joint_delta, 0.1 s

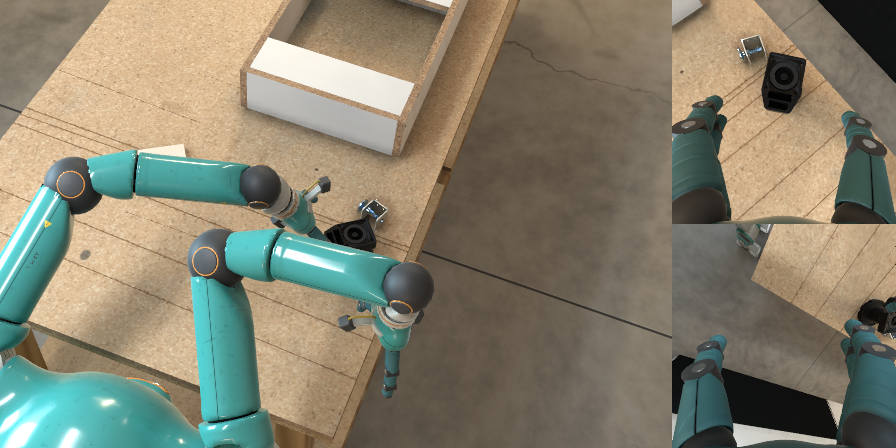R joints 151 1 89 115 53 108 57, 332 -351 224, 9 12 -99, 83 53 14, 126, tips 0 -75 146, 12 74 147, -12 74 147. L joints 140 28 -96 73 -72 54 -58, 569 -170 139, 39 -39 -84, -69 -73 2, 126, tips 0 75 145, 12 -74 147, -12 -74 147. Torso joints 427. Camera -392 -455 1569, 56 15 -81, 35 -93 7

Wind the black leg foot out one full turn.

R492500491502502506624500i500500500 L486510497525470453487500
